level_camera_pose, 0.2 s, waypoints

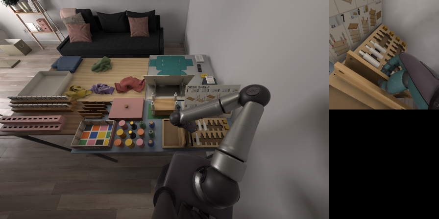R 172 752 316, -2 100 5, 100 2 7, 12, tips 14 33 124, 20 61 125, 4 60 125, -10 41 57, -21 38 54. Camera 868, 0 84 53, 100 0 0
R543688329498600505600502507012t500500500i500500500m500500500r500500500l500500500

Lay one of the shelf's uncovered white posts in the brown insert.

R543683329498600506600502507013t500499500i501499500r500499502l500500501
